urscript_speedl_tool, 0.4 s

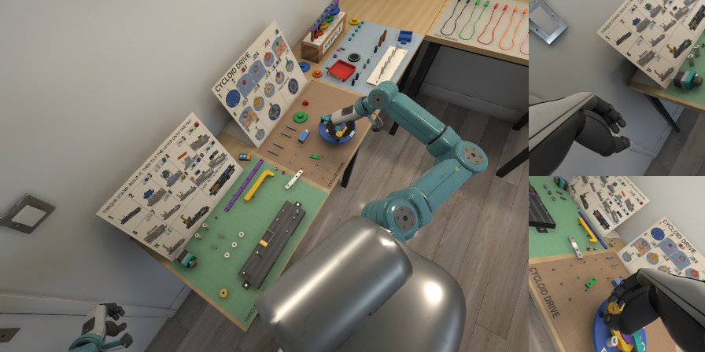R 169 826 604, 1 100 0, -96 1 27, 17, tips 16 30 124, 25 61 125, 6 63 125. L -496 773 1, 0 100 0, 63 -1 -78, 16, tips 15 -31 125, 24 -63 126, 7 -63 126. Base. Camera 916, -11 87 47, 99 13 0

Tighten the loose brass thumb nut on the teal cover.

speedl(in_tool([0.002, 0.000, 0.002, 0.01, 0.01, 1.99]), a=5) # right
rq_move(249) # right
set_thumb([0.000, 0.000, 0.000]) # right
set_index([0.000, 0.000, 0.000]) # right
set_middle([0.001, -0.004, -0.002]) # right
speedl(in_tool([0.000, 0.000, 0.000, 0.00, 0.00, 0.00]), a=5) # left
rq_move(212) # left
set_thumb([0.000, 0.000, 0.000]) # left
set_index([0.000, 0.000, 0.000]) # left
set_middle([0.000, 0.000, 0.000]) # left
set_base([0.000, 0.000, 0.000])
